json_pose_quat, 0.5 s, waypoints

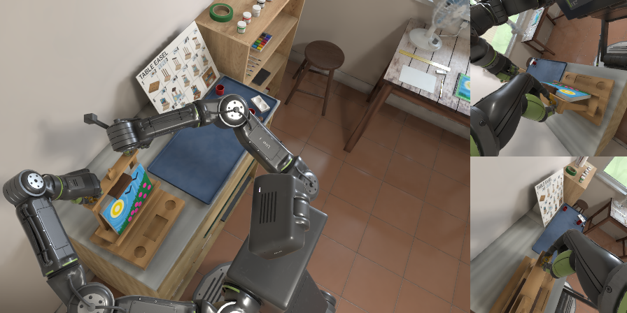R 548 -52 347, 21 16 -96, 15 -98 -13, 4, tips 12 32 124, 16 57 126, 6 45 63, -10 43 56, -22 41 51. L 532 138 349, 17 -10 -98, 53 85 1, 4, tips 16 -33 124, 16 -59 125, 7 -44 64, -10 -43 57, -22 -42 52. Base. Camera 49 358 1276, 19 -51 -84, -87 -49 10
{"right": {"position": [0.548, -0.052, 0.347], "rotation": [0.075, -0.989, -0.068, -0.109], "gripper": 0.004, "thumb": [0.012, 0.032, 0.124], "index": [0.016, 0.057, 0.126], "middle": [0.006, 0.045, 0.063], "ring": [-0.010, 0.043, 0.056], "little": [-0.022, 0.041, 0.051]}, "left": {"position": [0.532, 0.138, 0.349], "rotation": [0.097, 0.273, 0.957, -0.025], "gripper": 0.004, "thumb": [0.016, -0.033, 0.124], "index": [0.016, -0.059, 0.125], "middle": [0.007, -0.044, 0.064], "ring": [-0.010, -0.043, 0.057], "little": [-0.022, -0.042, 0.052]}, "base": [0.000, 0.000, 0.000]}

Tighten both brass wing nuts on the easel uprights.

{"right": {"position": [0.548, -0.051, 0.370], "rotation": [0.090, -0.964, -0.227, -0.110], "gripper": 0.015, "thumb": [0.012, 0.024, 0.124], "index": [0.015, 0.068, 0.125], "middle": [0.006, 0.045, 0.065], "ring": [-0.010, 0.042, 0.058], "little": [-0.021, 0.041, 0.051]}, "left": {"position": [0.531, 0.139, 0.372], "rotation": [0.095, 0.116, 0.989, -0.006], "gripper": 0.013, "thumb": [0.015, -0.026, 0.124], "index": [0.015, -0.065, 0.125], "middle": [0.007, -0.044, 0.067], "ring": [-0.010, -0.043, 0.060], "little": [-0.022, -0.041, 0.053]}}
